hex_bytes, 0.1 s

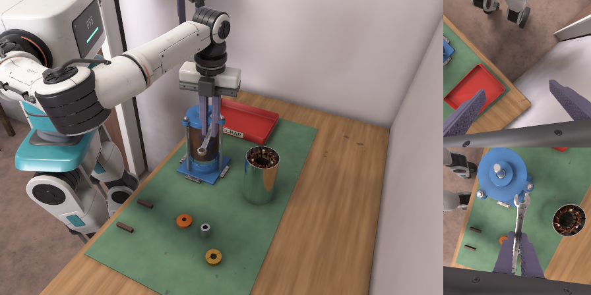R -18 488 634, -1 100 0, 98 1 -22, 12. L -99 435 1133, 0 100 0, -50 0 86, 128. Base. Camera 737, 2 65 76, 100 -2 0

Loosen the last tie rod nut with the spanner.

81785183E81280A7E3FFF800800800800800800000800800800
